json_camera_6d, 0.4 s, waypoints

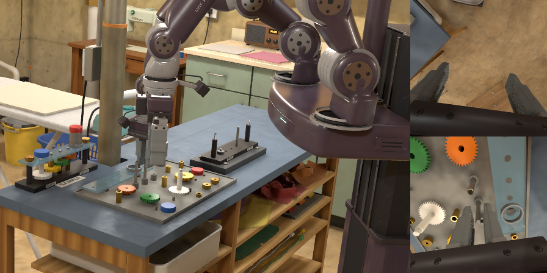R -168 71 1922, -7 95 29, -86 -21 47, 19. L -100 29 1391, -8 95 29, 13 30 -95, 94. Base. Camera 712, 8 -95 -29
{"right": {"position": [-0.168, 0.071, 1.922], "rotation": [-0.510, 0.215, -0.833, -0.857, -0.210, 0.470], "gripper": 0.019}, "left": {"position": [-0.100, 0.029, 1.391], "rotation": [0.988, 0.040, 0.146, 0.128, 0.297, -0.946], "gripper": 0.094}, "base": [0.000, 0.000, 0.000]}

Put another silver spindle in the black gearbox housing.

{"right": {"position": [-0.167, 0.072, 1.921], "rotation": [-0.510, 0.214, -0.833, -0.857, -0.212, 0.470], "gripper": 0.000}, "left": {"position": [-0.100, 0.029, 1.391], "rotation": [0.989, 0.039, 0.146, 0.128, 0.297, -0.946], "gripper": 0.094}, "base": [0.000, 0.000, 0.000]}
